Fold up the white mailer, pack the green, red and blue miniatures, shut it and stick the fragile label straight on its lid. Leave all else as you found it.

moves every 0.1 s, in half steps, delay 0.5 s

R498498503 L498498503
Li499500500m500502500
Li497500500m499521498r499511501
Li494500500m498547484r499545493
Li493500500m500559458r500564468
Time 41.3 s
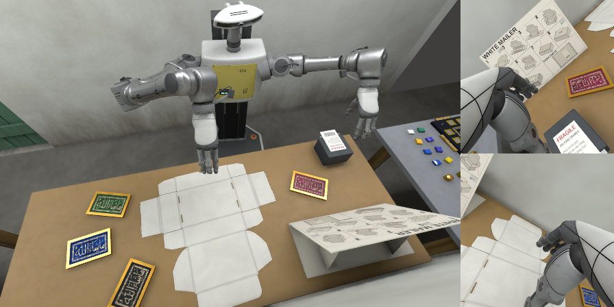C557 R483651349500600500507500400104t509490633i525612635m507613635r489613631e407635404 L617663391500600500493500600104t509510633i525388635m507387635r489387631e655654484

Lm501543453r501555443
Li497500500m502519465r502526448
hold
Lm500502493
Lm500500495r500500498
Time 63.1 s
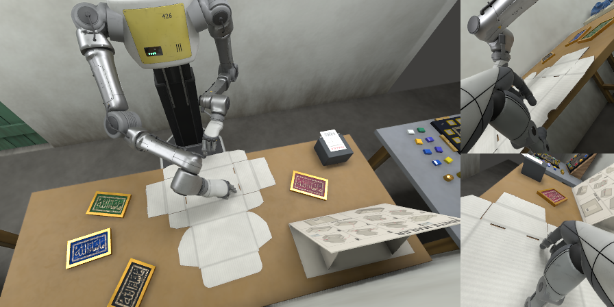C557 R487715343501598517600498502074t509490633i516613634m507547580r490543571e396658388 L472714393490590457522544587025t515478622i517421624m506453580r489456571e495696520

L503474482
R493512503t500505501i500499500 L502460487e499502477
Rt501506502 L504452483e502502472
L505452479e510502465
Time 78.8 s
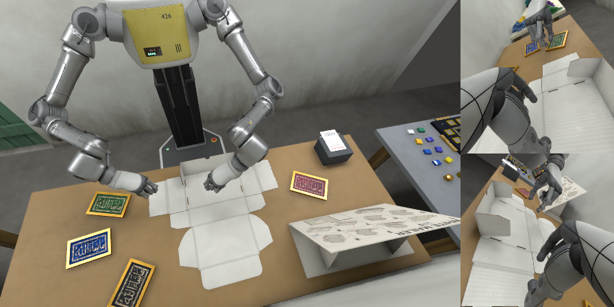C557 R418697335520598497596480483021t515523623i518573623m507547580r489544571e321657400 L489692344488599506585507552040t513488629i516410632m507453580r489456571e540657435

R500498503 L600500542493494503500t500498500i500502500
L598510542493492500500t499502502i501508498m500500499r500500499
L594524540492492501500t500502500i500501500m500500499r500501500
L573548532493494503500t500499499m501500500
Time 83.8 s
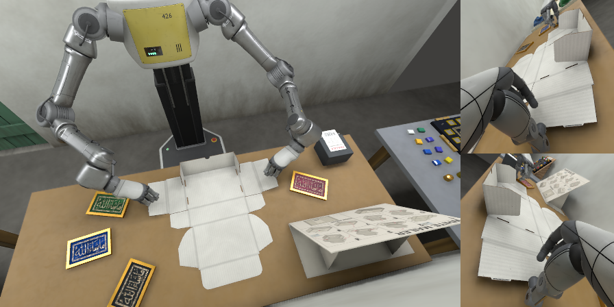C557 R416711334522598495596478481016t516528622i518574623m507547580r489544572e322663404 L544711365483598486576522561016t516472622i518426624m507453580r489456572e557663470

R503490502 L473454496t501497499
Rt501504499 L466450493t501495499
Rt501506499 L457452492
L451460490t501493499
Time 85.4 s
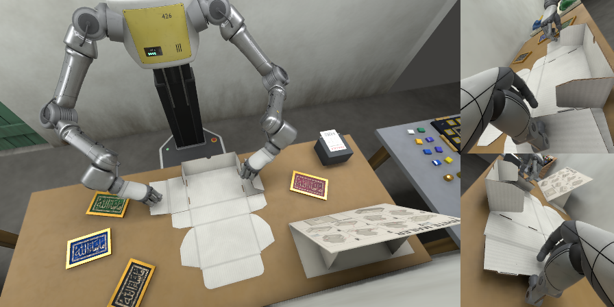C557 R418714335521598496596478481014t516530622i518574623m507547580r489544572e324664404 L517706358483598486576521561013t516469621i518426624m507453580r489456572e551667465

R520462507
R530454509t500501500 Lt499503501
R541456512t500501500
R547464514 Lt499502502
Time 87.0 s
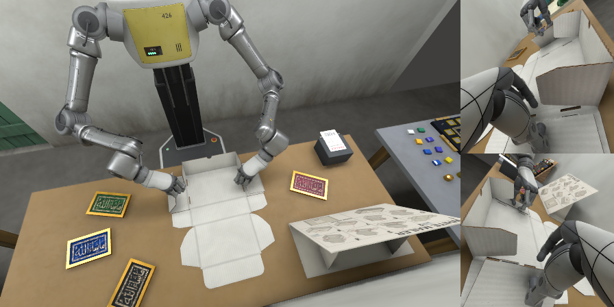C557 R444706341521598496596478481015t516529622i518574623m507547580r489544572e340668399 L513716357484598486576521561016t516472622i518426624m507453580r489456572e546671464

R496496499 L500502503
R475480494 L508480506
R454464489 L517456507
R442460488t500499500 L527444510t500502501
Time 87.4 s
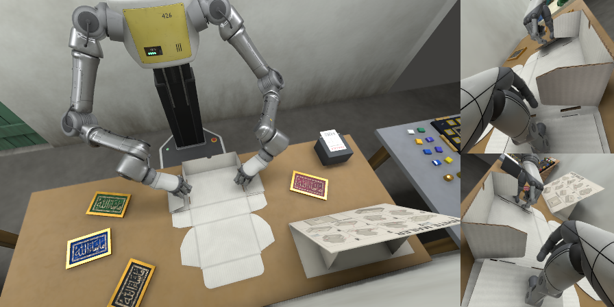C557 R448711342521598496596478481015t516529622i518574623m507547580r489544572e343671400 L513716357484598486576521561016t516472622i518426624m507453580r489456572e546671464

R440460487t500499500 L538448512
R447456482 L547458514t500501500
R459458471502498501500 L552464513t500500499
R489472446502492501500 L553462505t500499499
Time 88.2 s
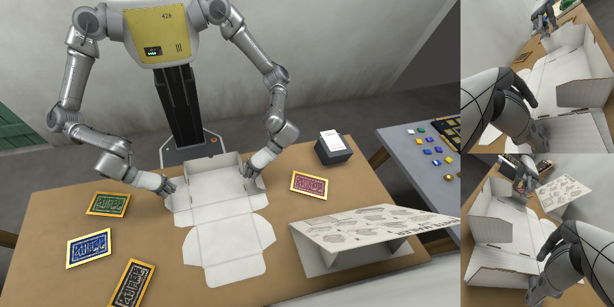C557 R433700338522598495596478481016t516528622i518574623m507547580r489544572e331664399 L521704360483598486576522561018t516474624i518426624m507453580r489456572e553665467

R517560466499482502500 L508500403500520497500
R507566493 L500526431500520497500
R500554507497498500500 L494554464498518499500
R496530509 L491564491498510499500
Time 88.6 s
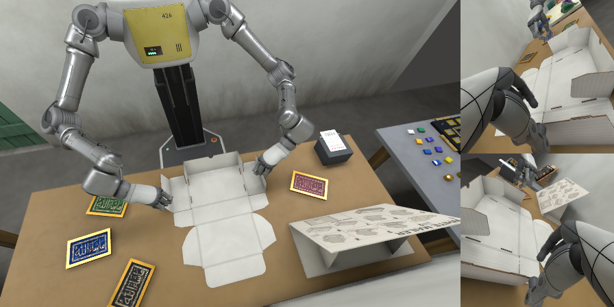C557 R435697322522598498597478491016t516528622i518574623m507547580r489544572e341655387 L531697356483598486578522559017t516473623i518426624m507453580r489456572e556659462

R500510507 L492558504
L495534507
hold
hold
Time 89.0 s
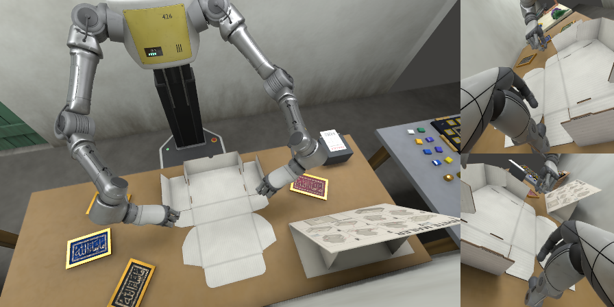C557 R441708312521598502598478503016t516528622i518574623m507547580r489544572e358652381 L533700336480598490586522546017t516473622i518426624m507453580r489456572e546650435

hold
hold
hold
R498496503 L498496506
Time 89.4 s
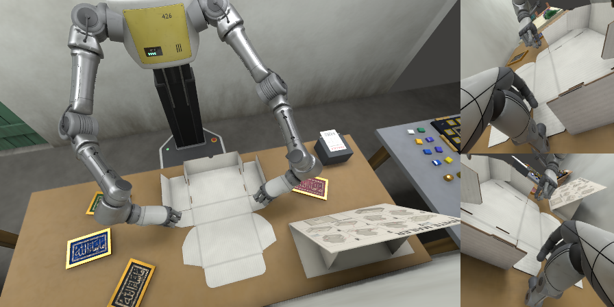C557 R441712313521598501598479503016t516528622i518574623m507547580r489544572e359654382 L532712335480597490588522542017t516473622i518426624m507453580r489456572e540650429

hold
L497496505
hold
hold
R511504508 L511506508
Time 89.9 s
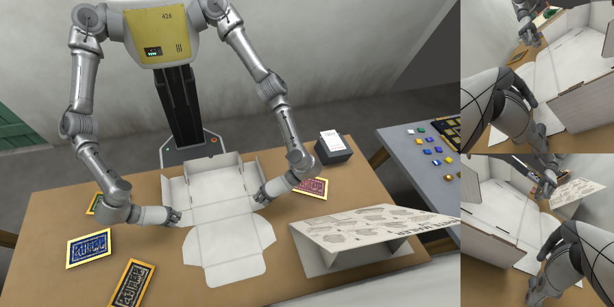C557 R441712313521598501598479503016t516528622i518574623m507547580r489544572e359654382 L532712335480598490588522542017t516473622i518426624m507453580r489456572e540650429

R524512512 L524514512
R517516510 L517516510
R507516505 L504516505501502498500
R498516503500502497500 L498514503
R496514502 L495512504
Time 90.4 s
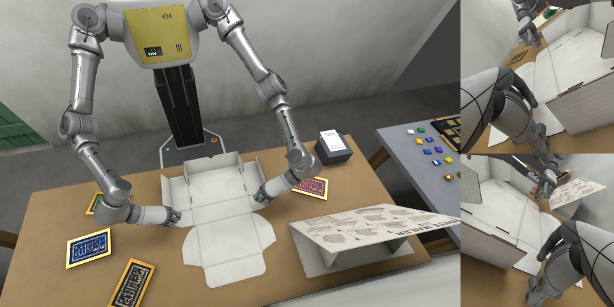C557 R440712313521598501598479503016t516528622i518574623m507547580r489544572e359654382 L532712335480598490588522542017t516473622i518426624m507453580r489456572e540650429

R502508504500500500500 L489506502
R511502505 L484502501
R515502506 L482502502
R515500506 L482500502
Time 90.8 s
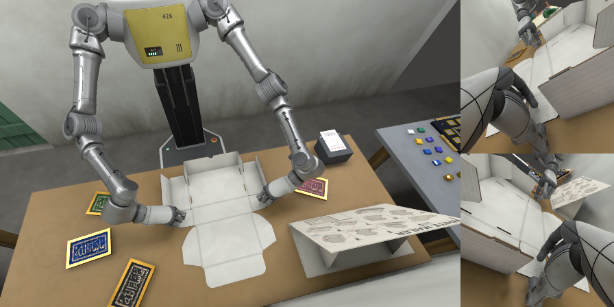C557 R444716315521598501598479503016t516528622i518574623m507547580r489544572e362655382 L536716336480598491588522542017t516473622i518426624m507453580r489456572e538648426

R511492505 L486490502t500499501
R507482505 L490480503
R505474506 L490474503
R505470506 L488472504
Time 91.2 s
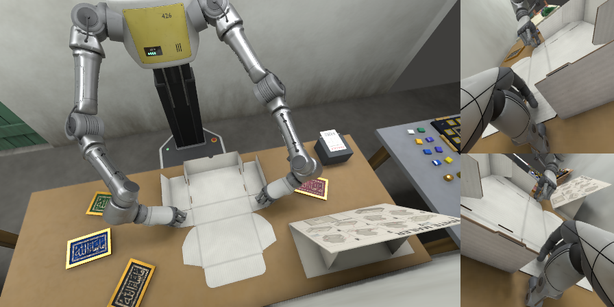C557 R445717315522598501598478502016t516528622i518574623m507547580r489544572e363656383 L534717336481598491588521542017t516473622i518426624m507453580r489456572e536648424

R507472507t501504499 L488472504t501495499
R510472507t501506499 L487472501
R515470506t501507499 L481468499t501493498
R520466507t502508498 L475466497
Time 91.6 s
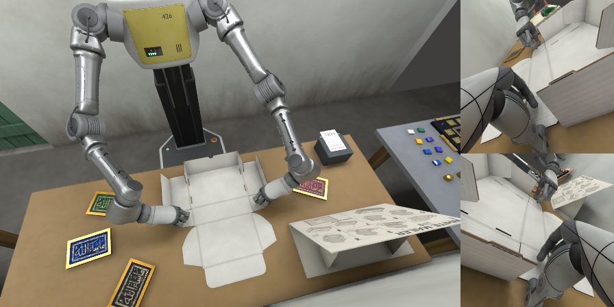C557 R447716315521598501598479502019t515525623i518574623m507547580r489544572e364656383 L532716335481598491588521542019t515475623i518426624m507453580r489456572e538650427

R527468510t502509498 L471468496t502491498
R525474510t502510498 L471474496
R500490503t502510499 L496490502t502490499
R472510495t502509499 L526510509t502491499
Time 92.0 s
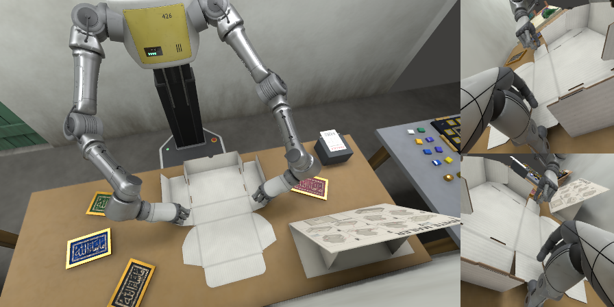C557 R449710316521598501598479502021t515523623i518574623m507547580r489544572e362655382 L531711335481598491589521542020t515476623i518426624m507453580r489456572e540651429

R460532491t501505500 L536532511
R465540495t500499501 L531540512t500501500
R480528501t499495501 L516526509t499505501
Rt499494501 L504506505t499506501
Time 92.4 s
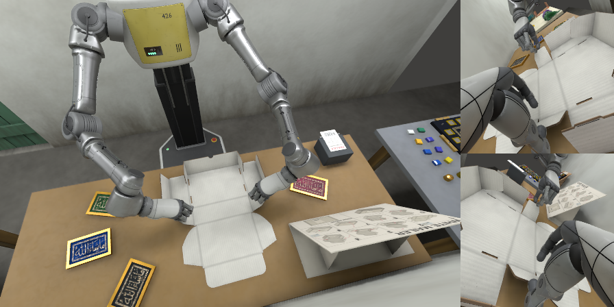C557 R453703317521598500598479502019t516525622i518574623m507547580r489544572e363653381 L526703334482598491589520542019t516475622i518426624m507453580r489456572e541651431

hold
hold
R500504503 L495502504500498500500
R504508505 L489506505
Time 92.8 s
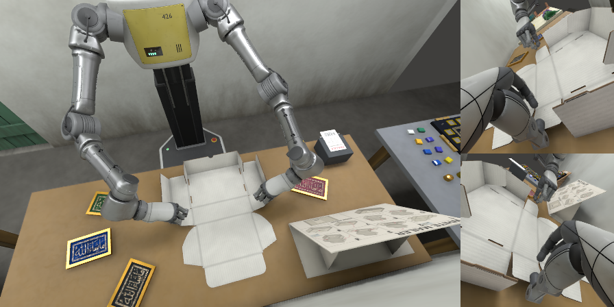C557 R446709315522598501598478502011t517533621i518574623m507547580r489544572e361655382 L533710336480598491588522542010t517466621i518426624m507453580r489456572e541650429

R510506507 L486504502
R513498506 L483498500
R511492505 L483486500e501494496
R508488506 L480476501
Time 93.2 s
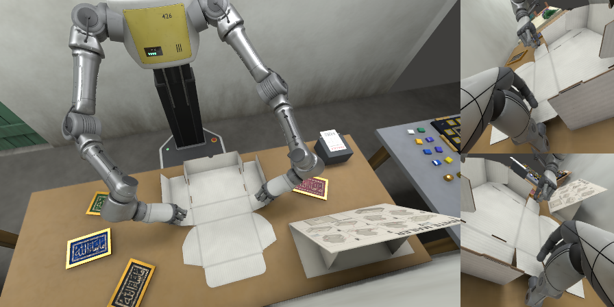C557 R446711315522598501598478502016t516528622i518574623m507547580r489544572e361655382 L534711336481598491588521542016t516472622i518426624m507453580r489456572e540650429

R504490505 L476468500
Rt501504500 L469462495t501496500
L460460491t501495500
Rt501505499 L451464490
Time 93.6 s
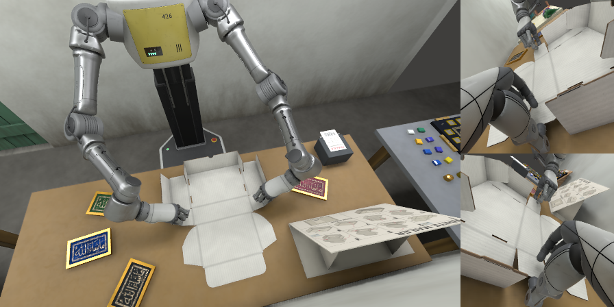C557 R448712315522598501598478502017t516527622i518574623m507547580r489544572e362656383 L531712336481598491588521542017t516473622i518426624m507453580r489456572e540651430

Rt501506499 L444474489t501494500
L438486488
Rt501506499 L440508487
Rt501504500 L446526489
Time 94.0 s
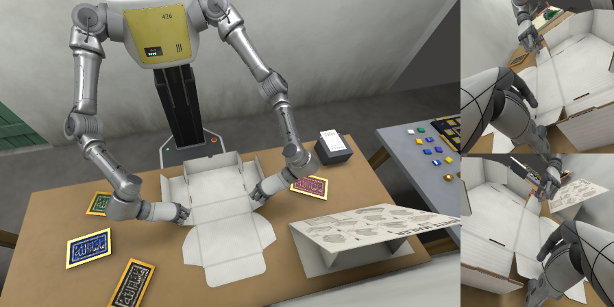C557 R449711316521598501598479502020t515525622i518574623m507547580r489544572e362655382 L527706335481598491588521542020t515476622i518426624m507453580r489456572e542651432

Rt500502500 L456536493
L466538496t500501500
Rt500499500 L475540497
L481540499t500502500
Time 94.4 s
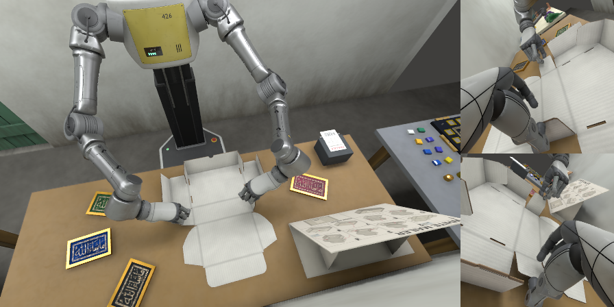C557 R449711316522598501598478502016t516528622i518574623m507547580r489544572e363655382 L516700332481598491588521542014t516470622i518426624m507453580r489456572e540652431

Rt500498500 L487538501t500502500
R500496503t500498500 L492534501t500502500
R502492504 L496520502t500502501
R507486505t500499500 Lt499504502
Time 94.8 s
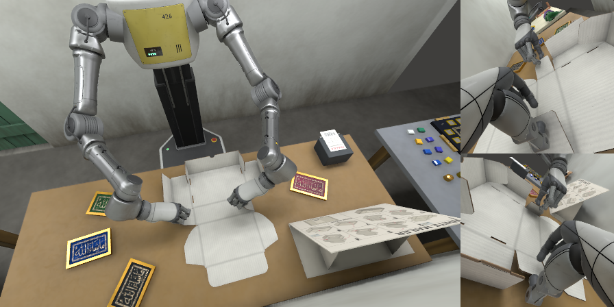C557 R449711316522598501598478502013t516531622i518574623m507547580r489544572e363656382 L506707330481598491588521542013t516469622i518426624m507453580r489456572e534656429

R517476504 Lt499505503
R525466506e511482488 Lt499506503
R537464509 Lt499506504
R545466512t500501500 Lt499507504
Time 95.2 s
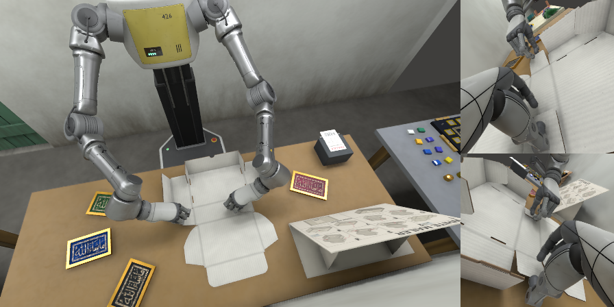C557 R449711316522598501598478502015t516529622i518574623m507547580r489544572e363656382 L503716329480598491588522542013t517469620i518426624m507453580r489456572e530658427

R553476515
R559488517 Lt498508504
R559508517t500503501
R554526514 Lt498509505
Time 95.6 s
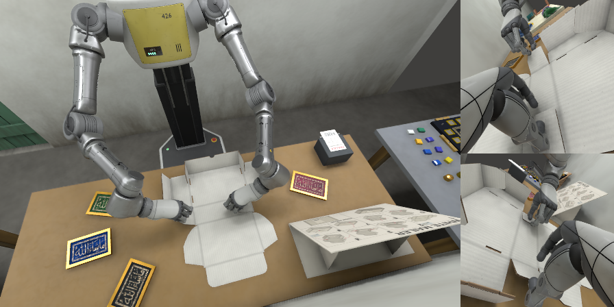C557 R452706317522598501598478502018t516527622i518574623m507547580r489544572e363654381 L503716329481598491588521542013t517469620i518426624m507453580r489456572e530657427

R548530512
R541530512 Lt498510505
R529538508
R517546504 Lt498511505
